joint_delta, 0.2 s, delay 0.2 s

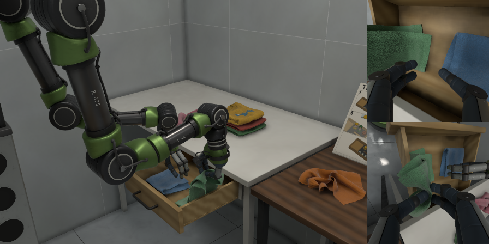R joints -1 2 98 -9 -96 -88, 492 -159 841, 8 52 -85, -1 85 52, 1, tips 0 -7 141, 12 11 146, -12 11 146. L joints -26 9 78 -16 -91 -60, 491 0 766, 8 -41 -91, -1 91 -41, 38, tips 0 28 145, 12 -27 147, -12 -27 147. Torso joints 678. Base. Camera -205 -988 1479, 55 74 -38, 79 -61 -5

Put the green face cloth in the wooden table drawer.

R500500500500500500499t500515493i500485493m500484492 L595452574612536407488t500497500i500503500m500503500 B500500500
